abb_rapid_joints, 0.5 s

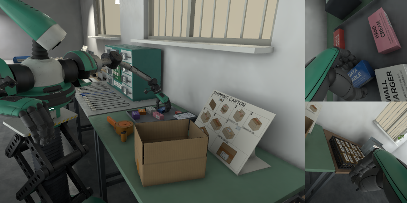R joints 41 100 -25 127 90 -31 13, 490 -272 325, 38 18 -91, 82 39 42, 0, tips 13 43 123, 22 50 125, 3 50 126, -13 51 122, -27 53 109. L joints 66 103 -103 65 146 -32 -79, 249 764 26, -14 26 -96, -98 9 17, 59, tips 15 -9 124, 21 -83 125, 4 -85 125, -13 -85 122, -27 -87 109. Torso joints 253. Base. Camera 957 -528 574, -50 81 -31, 85 53 1
T_ROB_R: MoveAbsJ [40.8,100.0,-25.3,126.9,90.4,-31.0,13.3], vmax, fine, tool0;
T_ROB_R: g_MoveTo 0.0;
T_ROB_R: Set_thumb [12.8,43.0,123.1];
T_ROB_R: Set_index [22.4,49.8,125.3];
T_ROB_R: Set_middle [3.2,50.4,125.5];
T_ROB_R: Set_ring [-12.7,50.6,121.8];
T_ROB_R: Set_little [-27.5,53.2,109.3];
T_ROB_L: MoveAbsJ [66.5,103.2,-102.9,64.9,145.8,-32.3,-79.3], vmax, fine, tool0;
T_ROB_L: g_MoveTo 59.4;
T_ROB_L: Set_thumb [14.7,-9.4,124.3];
T_ROB_L: Set_index [21.2,-83.2,125.3];
T_ROB_L: Set_middle [4.1,-84.5,125.1];
T_ROB_L: Set_ring [-12.7,-85.0,121.6];
T_ROB_L: Set_little [-27.2,-86.6,109.1];
Set_torso [252.9];
Set_base [0.0,0.0,0.0];

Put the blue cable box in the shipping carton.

T_ROB_R: MoveAbsJ [40.8,100.0,-25.3,127.0,90.4,-31.1,13.4], vmax, fine, tool0;
T_ROB_R: Set_thumb [13.7,44.1,122.5];
T_ROB_R: Set_index [21.9,47.6,124.5];
T_ROB_R: Set_middle [3.5,48.6,124.6];
T_ROB_R: Set_ring [-12.1,50.7,121.1];
T_ROB_R: Set_little [-27.4,53.2,109.3];
T_ROB_L: MoveAbsJ [66.5,103.1,-103.1,64.9,145.8,-32.2,-79.4], vmax, fine, tool0;
T_ROB_L: g_MoveTo 37.2;
T_ROB_L: Set_thumb [14.7,-21.9,124.3];
T_ROB_L: Set_index [21.1,-71.2,125.2];
T_ROB_L: Set_middle [4.1,-71.9,125.1];
T_ROB_L: Set_ring [-12.7,-72.4,121.6];
T_ROB_L: Set_little [-27.1,-73.6,109.1];
Set_base [-0.1,0.0,0.0];
